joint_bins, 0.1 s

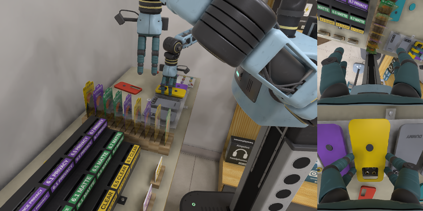R joints 84 94 -102 132 -101 77 146, 326 -345 58, -1 0 -100, 29 96 0, 65, tips 19 -41 131, 19 40 131, -19 41 131, -19 -41 131. L joints 122 18 -94 86 -60 98 -20, 427 20 337, 0 0 -100, 0 -100 0, 112, tips 19 66 131, 19 -66 131, -19 -66 131, -19 66 131. Torso joints 671. Base. Camera 417 627 568, -4 -85 -53, -100 1 7

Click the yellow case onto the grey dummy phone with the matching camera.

127 127 127 127 127 126 128 115 128 128 128 128 128 128 128 128 128 128 128 128 128 128 128 128 128 128 128 255 128 128 128 128 128 128 128 128 128 128 128 128 128 128 128 128
